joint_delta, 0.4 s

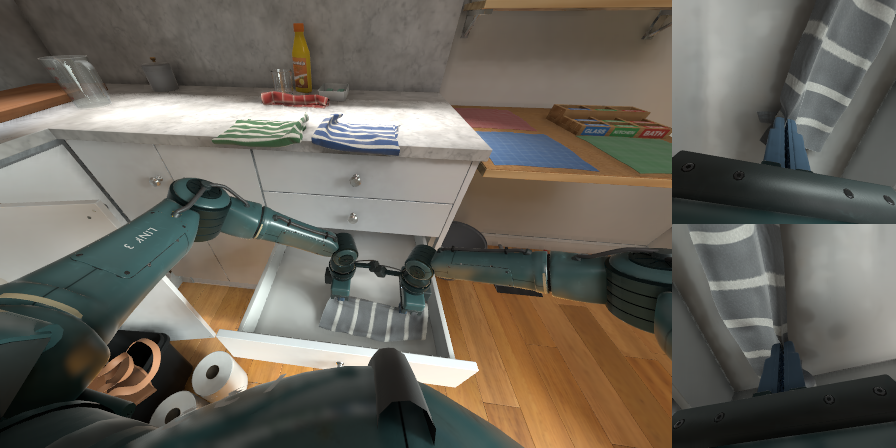R joints 76 23 -115 83 79 -59 -27, 456 -104 541, 1 0 -100, 100 6 1, 3. L joints 79 16 -119 80 83 -57 -17, 459 75 540, 1 1 -100, -100 -8 -1, 2. Torso joints 207. Base. Head 12 42. Camera 111 17 1142, 73 15 -67, 21 -98 0

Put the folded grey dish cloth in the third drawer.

R509508501523497492513501 L511508500528495493518501 E501500
